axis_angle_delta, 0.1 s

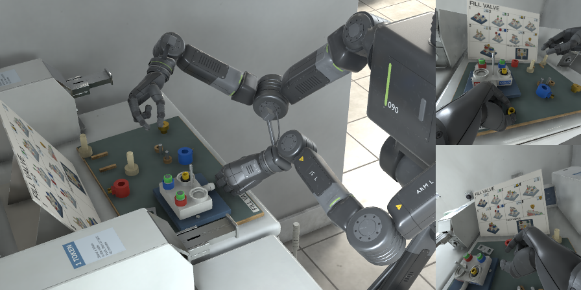R 510 -398 144, 8 82 -57, 100 -10 0, 7, tips 15 31 125, 16 63 125, 6 43 74, -10 40 66, -21 38 59. L 388 -255 29, 6 -69 -72, -100 -8 0, 4, tips 15 -33 125, 15 -60 126, 6 -44 75, -10 -40 66, -21 -39 59. Base. Camera 1008 991 1141, -35 -73 -59, -89 46 -3

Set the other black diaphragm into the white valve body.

right position: 0.0 0.0 0.0; thumb: 0.0 0.0 0.0; index: 0.0 0.0 0.1; middle: 0.0 0.0 0.0; ring: 0.0 0.0 0.0; little: 0.1 0.0 -0.1
left position: 0.0 0.0 0.0; rotation: 0.43 0.90 -0.04 0.1; gripper: 0.0; thumb: 0.1 -0.6 -0.3; index: 0.1 0.5 -0.3; middle: 0.0 0.0 -0.3; ring: 0.0 0.0 -0.3; little: 0.0 0.0 -0.2
base: 0.0 0.0 0.0
